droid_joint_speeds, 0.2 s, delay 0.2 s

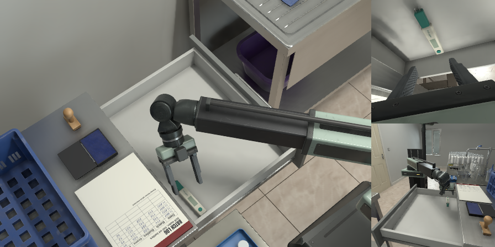R joints -40 278 34 -111 53, 509 555 108, -61 18 -77, -16 -98 -10, 71. Torso joints 566. Camera -2 875 1483, 43 -28 -86, -61 -79 -5

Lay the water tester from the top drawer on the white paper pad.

[-0.01, 0.000, -0.03, 0.02, -0.01, 0.36, -0.099]
